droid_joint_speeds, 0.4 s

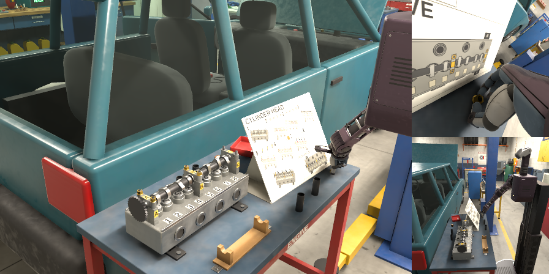R joints 22 50 -71 52 17 -41 121, 354 -498 798, 0 0 -100, 32 -95 0, 6, tips 15 23 90, 15 48 92, 6 36 62, -8 34 55, -18 33 50. Torso joints 878. Base. Camera -116 878 1559, 57 -71 -41, -78 -63 2

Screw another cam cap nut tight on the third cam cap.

[-0.01, 0.12, 0.01, 0.27, 0.00, -0.15, 0.01, 0.99, 0.000, 0.013, -0.002, 0.000, -0.004, -0.004, 0.000, 0.000, -0.010, 0.000, 0.000, -0.008, 0.002, 0.000, -0.006, 0.000, 0.000, 0.000, 0.000]
